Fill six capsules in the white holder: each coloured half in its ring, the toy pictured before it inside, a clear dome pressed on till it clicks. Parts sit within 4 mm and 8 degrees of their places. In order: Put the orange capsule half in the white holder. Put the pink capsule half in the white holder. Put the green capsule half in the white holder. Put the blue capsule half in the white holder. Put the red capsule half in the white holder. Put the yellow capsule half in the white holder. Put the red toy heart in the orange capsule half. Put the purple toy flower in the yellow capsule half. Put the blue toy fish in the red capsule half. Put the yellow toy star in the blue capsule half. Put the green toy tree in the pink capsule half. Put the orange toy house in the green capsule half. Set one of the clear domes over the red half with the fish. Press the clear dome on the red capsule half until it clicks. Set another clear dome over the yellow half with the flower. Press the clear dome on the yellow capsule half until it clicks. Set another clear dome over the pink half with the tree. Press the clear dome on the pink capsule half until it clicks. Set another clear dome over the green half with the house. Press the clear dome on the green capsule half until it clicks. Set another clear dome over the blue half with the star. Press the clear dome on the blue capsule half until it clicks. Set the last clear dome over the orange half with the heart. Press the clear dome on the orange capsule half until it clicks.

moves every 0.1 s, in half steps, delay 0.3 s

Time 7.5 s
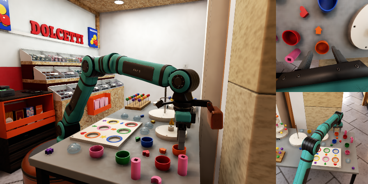C509 R540569389500600501518500598063

R495518505
R495528505
R495530503
R496526501
R498518502
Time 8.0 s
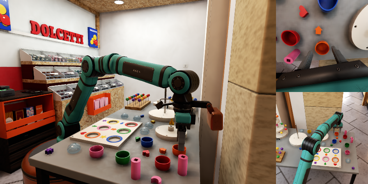C509 R540571390500600501518500598063

hold
hold
hold
R498498502498500500483
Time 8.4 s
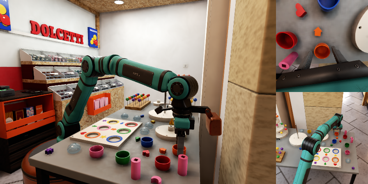C509 R539575390500600501518500598063

hold
hold
hold
R500490502
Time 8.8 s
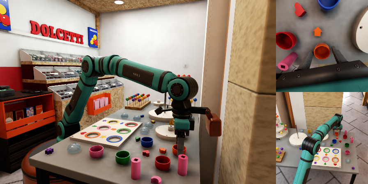C509 R539576390500600500518500598050

R498480502
R491462505
R476442508500502500500
R450436518500504500500
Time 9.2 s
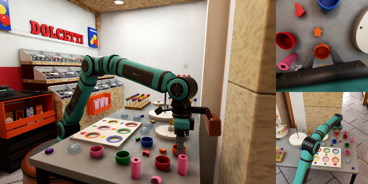C509 R539575390500600500518500598049

R418444531500506500500
R390460543500506500500
R370478550500506500500
R362488553500508500500
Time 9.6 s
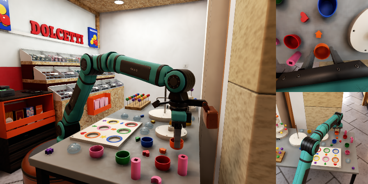C509 R535568391500600500519500598049

R358494554500508500500
R355494556500508500500
R355494558500508500500
R355494556500508500500
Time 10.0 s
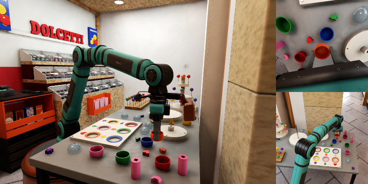C509 R514565399500600500524500597049

R355496556502508500500
R357496556502508502500
R355496556502508502500
R357494556500508502500
